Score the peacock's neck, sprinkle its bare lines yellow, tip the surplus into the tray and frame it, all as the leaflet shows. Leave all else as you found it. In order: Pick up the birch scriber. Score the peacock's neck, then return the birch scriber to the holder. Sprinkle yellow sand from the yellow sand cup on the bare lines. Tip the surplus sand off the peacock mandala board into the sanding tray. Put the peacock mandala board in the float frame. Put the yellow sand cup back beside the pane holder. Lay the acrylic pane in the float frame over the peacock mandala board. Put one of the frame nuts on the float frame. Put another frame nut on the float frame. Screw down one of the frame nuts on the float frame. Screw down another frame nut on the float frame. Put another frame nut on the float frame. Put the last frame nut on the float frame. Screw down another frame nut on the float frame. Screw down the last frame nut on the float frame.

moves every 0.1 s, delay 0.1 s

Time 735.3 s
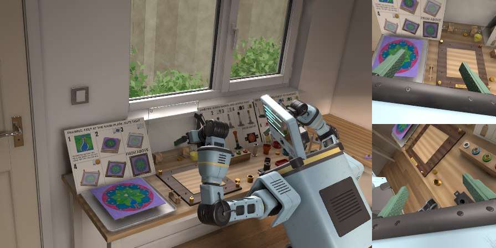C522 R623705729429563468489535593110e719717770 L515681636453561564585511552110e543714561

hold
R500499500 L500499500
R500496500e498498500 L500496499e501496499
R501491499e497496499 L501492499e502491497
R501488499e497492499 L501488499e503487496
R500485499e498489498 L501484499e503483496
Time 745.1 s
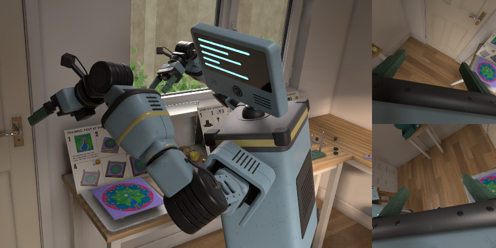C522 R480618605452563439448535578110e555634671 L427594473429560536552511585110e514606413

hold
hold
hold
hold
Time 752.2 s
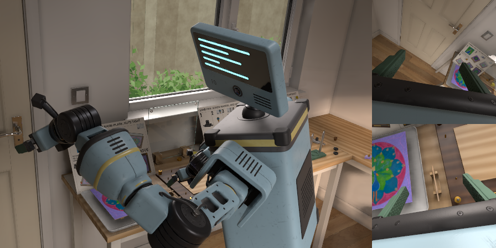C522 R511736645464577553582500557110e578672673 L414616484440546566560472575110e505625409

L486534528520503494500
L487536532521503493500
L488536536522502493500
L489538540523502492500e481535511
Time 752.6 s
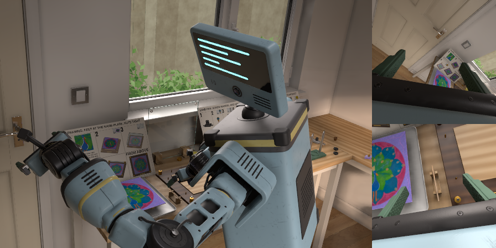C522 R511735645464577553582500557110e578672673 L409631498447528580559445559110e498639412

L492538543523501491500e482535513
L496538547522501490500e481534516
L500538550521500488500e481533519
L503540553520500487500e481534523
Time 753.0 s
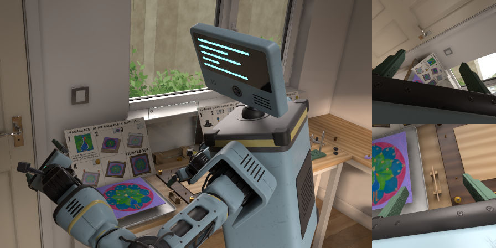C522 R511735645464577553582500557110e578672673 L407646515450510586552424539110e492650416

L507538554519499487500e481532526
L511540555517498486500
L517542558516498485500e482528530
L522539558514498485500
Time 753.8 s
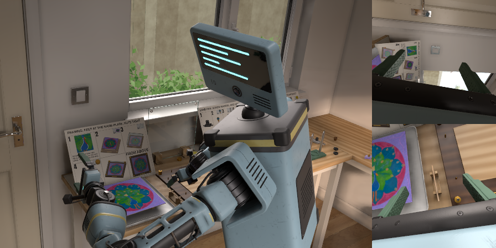C522 R511735645464577553582500557110e578672673 L424681566446495584509400500110e475676446

L544538545501499487500e489512537
L546537540499499488500e490510537
L546535534497499490500e492507536
L547533530495500491500e493505535
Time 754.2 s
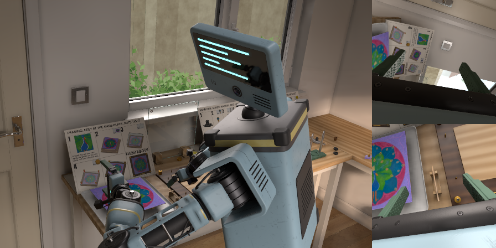C522 R511735645464577553582500557110e578672673 L444697584445505583492400501110e471681462

L546532524494500493500e494504534
L543530518493500495500e495503532
L540526514493500496500e496501530
L538524510493500497500e498500528
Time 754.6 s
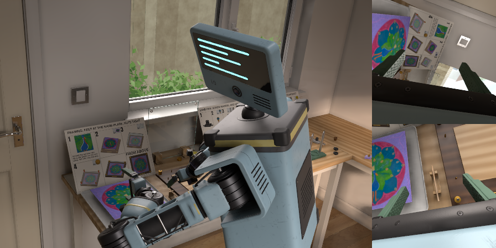C522 R511735645464577553582500557110e578672673 L463710593446518582483402510110e469683476

L535522506493500498500e499499526
L531520503493500499500e499499523
L525517501494500500500e499499520
L521515500495500500500e500499517
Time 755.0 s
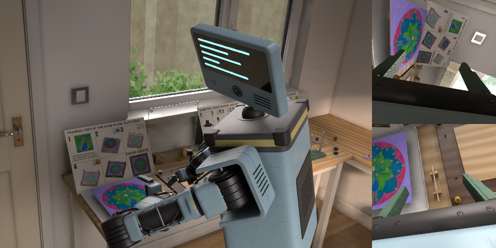C522 R511736645464577553582500557110e578672673 L476719594446526580481404519110e468683486

L517511499496500500500e500498514
L513509498496500501500e500498511
L510507498496500501500e500499509
L506504499e500499506
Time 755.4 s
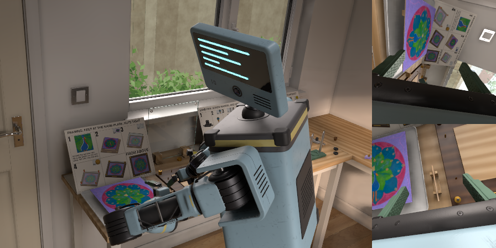C522 R511735645464577553582500557110e578672673 L482723594446530578483405525110e468682491

L504502500
hold
L500500500
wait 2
R497509503500500500460 L497510505501500501460
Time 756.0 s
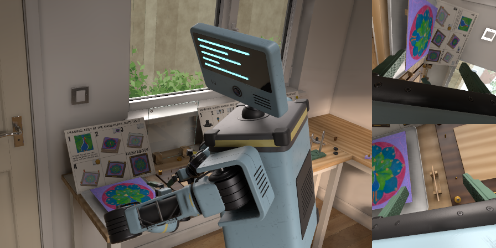C522 R511735645464577553582500557110e578672673 L483723594446531578482405525110e469682492

R494518507500500500460 L495520509502501501460
R493522508500500500460 L495525511502501501460
R492521508500500501460 L495523511503501502460e508511509
R494520506500500500465 L495524511503500502460e509511510
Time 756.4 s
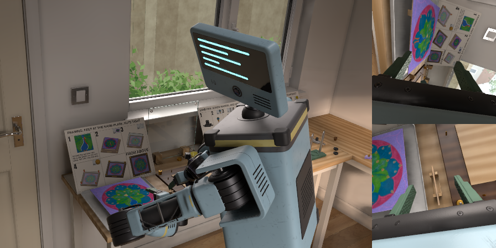C522 R509743647464577553582500557064e577675672 L481731598446528579484404523071e472687495

R496519505 L495524511502500502460e510512510
R497515503 L495524511502501501466e511512509
R498514502 L495524510502501501500e512512510
R499512502 L494524510503500502500e513512511
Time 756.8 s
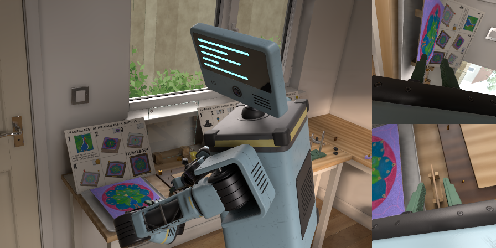C522 R507750649464577553582500557036e576678670 L479742602446523581487403519016e477692499

R499512502 L494523511503500502500
R499512502 L493519513502501501500
R499510501 L490512515502500501500
R500507500 L490507516501500501500
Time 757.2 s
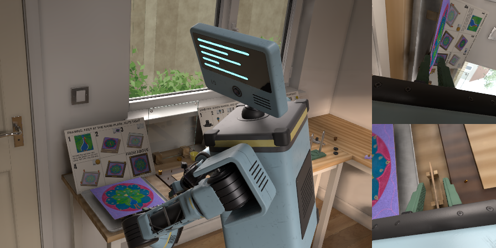C522 R507755650464577553582500557036e576680669 L476750608446519582489402515016e482696505

L490505516
R500500500 L490503515500500500500
L492502513501500501500
L495499508505500503500
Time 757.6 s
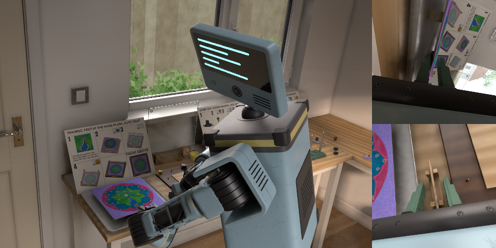C522 R507756650464577553582500557036e576680669 L471752614446517582490402514016e485697510

L498497502508500505500
L501496499509500506500
L501496499509500506500
L501498499
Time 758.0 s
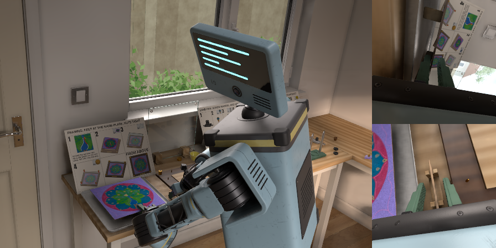C522 R507756650464577553582500557036e576680669 L471751616445504583498400503016e489700512

L500499500502500501500
hold
hold
R500500500500500500464 L500503500500500500484
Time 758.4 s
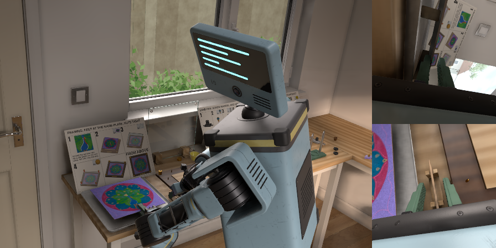C522 R506756650464577553582500557036e576680669 L471751616445500583500400500016e490700512

L500505500
L500504500
hold
hold
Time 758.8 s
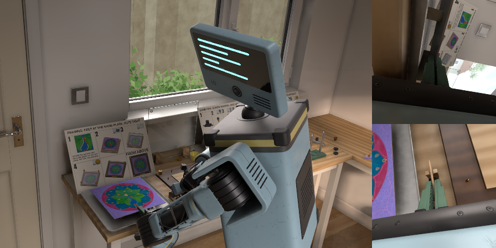C522 R506756650464577553582500557003e576680669 L470752616445500583499400500002e491701513

hold
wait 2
R500487500
R500474500499501500500
R496471499495503501500
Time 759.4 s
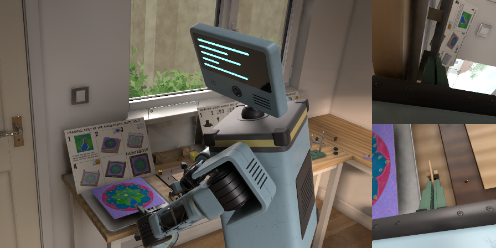C522 R506751650464577553583500556003e576678670 L470752616445500583499400500002e490701513

R492478497492506501500
R489486496489509500500
R486493494486511500500
R486497494485511500500
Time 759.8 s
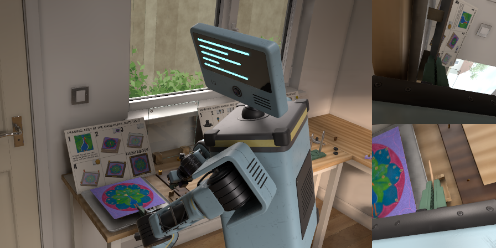C522 R502744648469584544589509545003e575675671 L470752616445500583499400500002e490701513

R486497494485511501500
R486496495485511501500 L500500500
R485496494485511501500
R485497494485511501500
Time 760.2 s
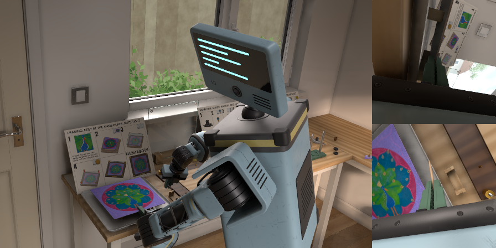C522 R496743646475592529595518526003e572674671 L470752616445500583499400500002e491701513

R485497494485511501500
R486496494486511500500
R486496494486511500500
R485496494485511501500
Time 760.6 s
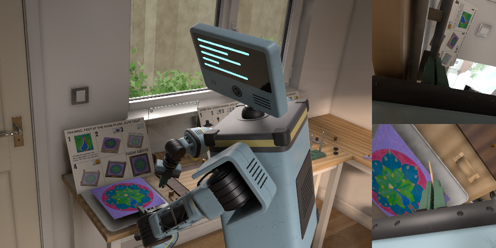C522 R490741643478597513598521506003e570675670 L470752616445500583499400500002e491701513

R485496494485511501500
R485495494486511501500
R485495493486511501500
R485496494485511501500
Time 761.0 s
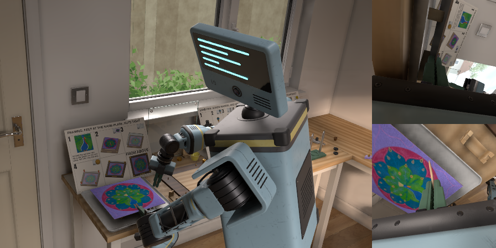C522 R483739640477597496596522485003e567676668 L470752616445500583499400500002e491701513

R485496494485511501500
R485495494486511501500
R484494494486511501500
R484494494485511501500e493501496
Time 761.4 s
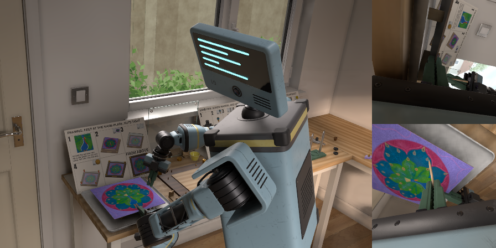C522 R476737638474594478592517464003e565678666 L470752616445500583499400500002e491701513

R484495493485511501500
R484494494486511501500
R484495494486511500500
R482496494486511500500
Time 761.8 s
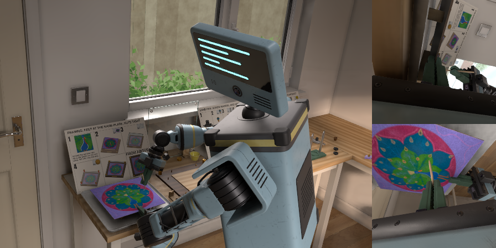C522 R469735635469588463584508447003e562679664 L470752616445500583499400500002e491701513

R479500494487510501500
R477506494491507501500
R476512494
R477514495499501500500
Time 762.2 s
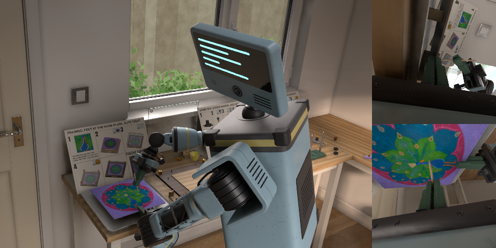C522 R460737632464582455578500438003e556683658 L470752616445500583499400500002e491701513

R481513495
R489508497
hold
hold
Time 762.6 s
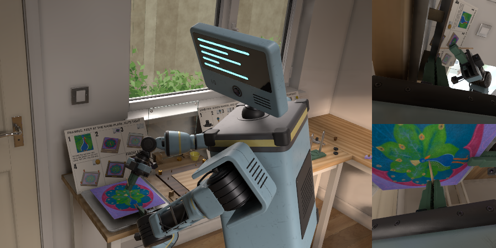C522 R454741631464582455578500438003e550683654 L470752616445500583499400500002e491701513

hold
R500501501
R499502501
R499503500
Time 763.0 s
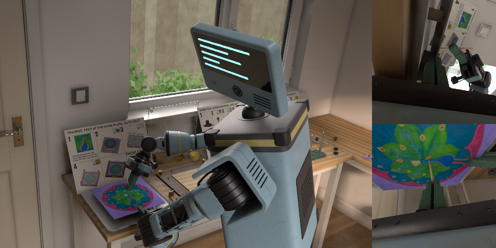C522 R454741631464582455578500438003e550683654 L470752616445500583499400500002e491701513

R499503500
R500503500
hold
hold
R501502499
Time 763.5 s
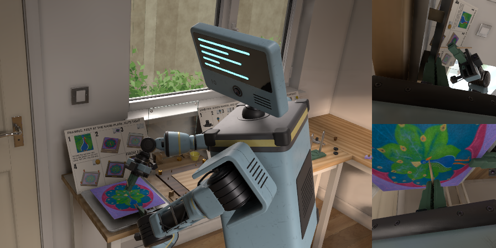C522 R454742631464582455578500438003e549684653 L470753616445500583499400500002e491701513

R502502498
R503502496
R503502496
R503502496
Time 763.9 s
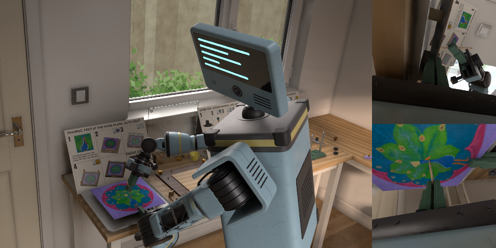C522 R455742630464582456578501438003e550684654 L471753616445500583499400500002e491701513

R504502496
R504502496
R504502496
R503502496
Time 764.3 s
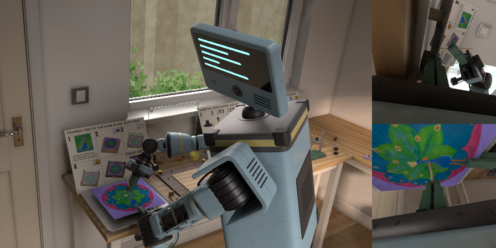C522 R456742629464582456578501438003e552684654 L471753615445500583499400500002e491701513

R503502497
R504502497
R504502497
R505502497
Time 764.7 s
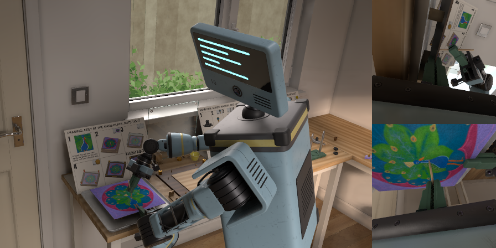C522 R457742628464582455578501438003e553685655 L471753615445500583499400500002e491701513

R505502497
R504502498
R504502498
R505502498
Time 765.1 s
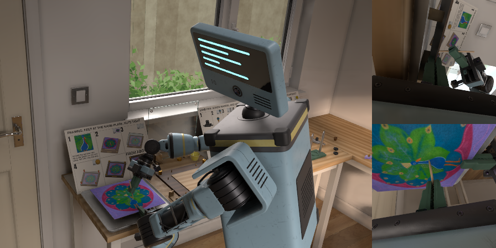C522 R458741627464582455578501438003e554685655 L471752615445500583499400500002e491701513

R505502498
R506502498
R506502497
hold
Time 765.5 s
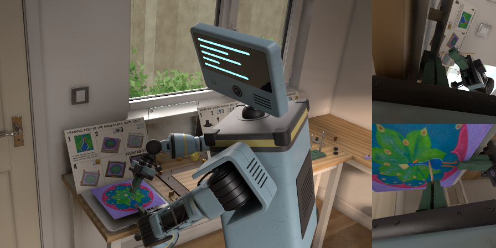C522 R460741626464582455578501438003e556686656 L471752615445500583499400500002e491701513

hold
R501498499
R501495499
R500495500
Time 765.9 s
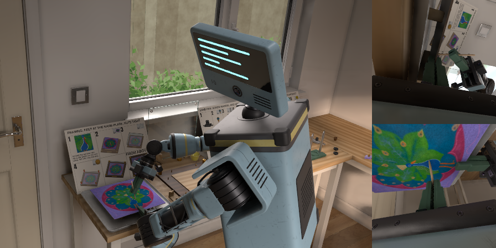C522 R460741626464582455578500438003e556685657 L470752616445500583499400500002e491700513

hold
R500499500
hold
R500497500
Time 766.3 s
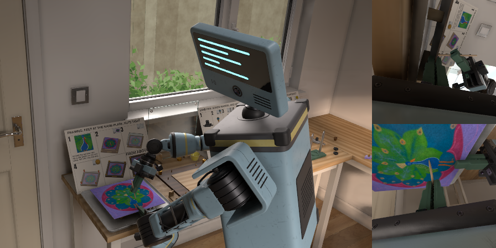C522 R460740626464582455578500438003e556685657 L470752616445500583499400500002e491700513

R501484501
R503471501502499500500e502486512
R509477504507494500500
R515493506512490499500
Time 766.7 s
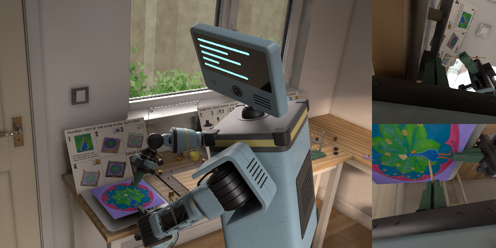C522 R462732627466584458580503440003e557681661 L470752616445500583499400500002e491701513

R518502508514489499500
R518504508514489499500
R518506508514489499500
R517506509515489499500
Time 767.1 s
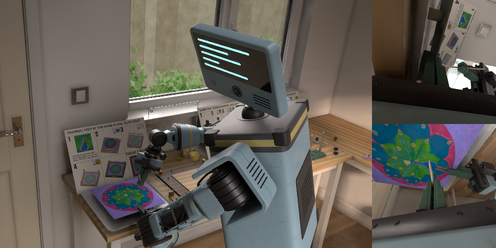C522 R470733630472592471589513456003e560678664 L470752616445500583499400500002e491701513

R517506509515489499500
R518506509515488499500
R518506509515489499500
R517505508514489500500
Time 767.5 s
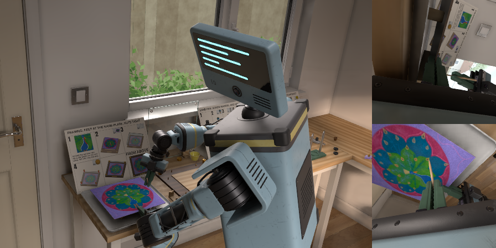C522 R477736634477597488595520476003e562676666 L470752616445500583499400500002e491701513

R517505508514489500500
R517505509515489499500
R517504509515489499500
R516504509515489499500
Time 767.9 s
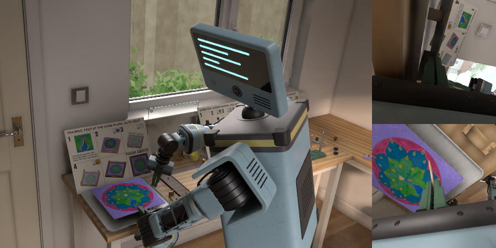C522 R485738638478597505597523497003e566674668 L470752616445500583499400500002e491701513

R516505509515489499500
R516504509514489499500
R517504509514489499500
R516504508515489499500
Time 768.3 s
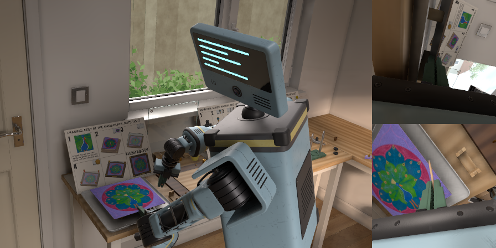C522 R491739642477595520597521515003e568673670 L470752616445500583499400500002e491701513

R516504508515489499500
R516503508514489499500
R516504508514489499500
R516504509515489500500
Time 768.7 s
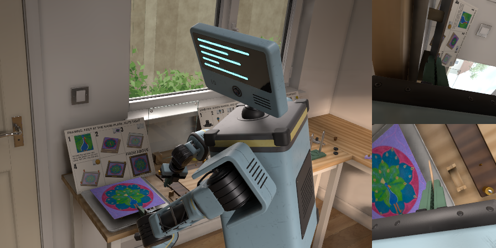C522 R499741646472588538592513537003e572673671 L470752616445500583499400500002e491701513

R516503508515489500500e507498503
R515504508514489499500
R513511507513491499500
R511520505510493500500
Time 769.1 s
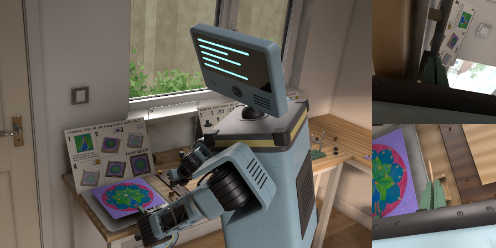C522 R505744649466579550585503553003e575673672 L470752616445500583499400500002e491701513

R506526503506496500500
R502528501
R500523500
R500515500
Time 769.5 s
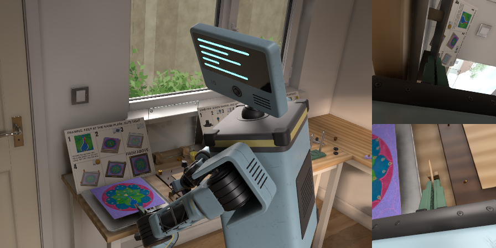C522 R507754650464576553583500556003e575678670 L470752616445500583499400500002e491701513

R500507500
hold
hold
R500500500500499500540
R500500500500499500540
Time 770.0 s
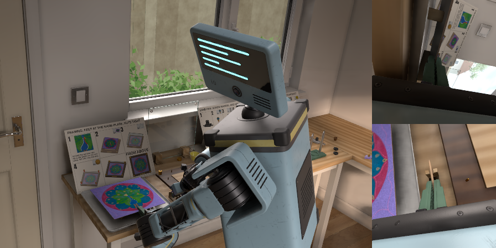C522 R507756650464577553583500556003e575679669 L470752616445500583499400500002e490701513

R500500500500500500540
R500500500500500500540
R500500500500500500540
R500500500500500500534
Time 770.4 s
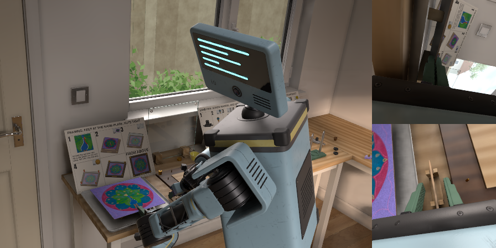C522 R507756650463577553582500557053e575679669 L470752616445500583499400500002e491701513

hold
hold
hold
hold
R500497500
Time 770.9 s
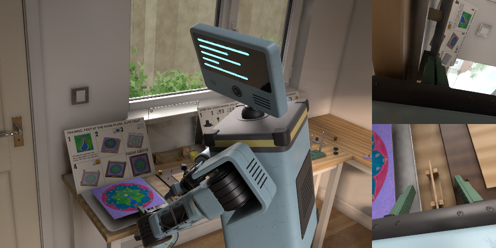C522 R507756650464577553582500557080e575679669 L470752616445500583499400500002e491701513

R500482500
R501466501
R502455504
R504453510e510474513
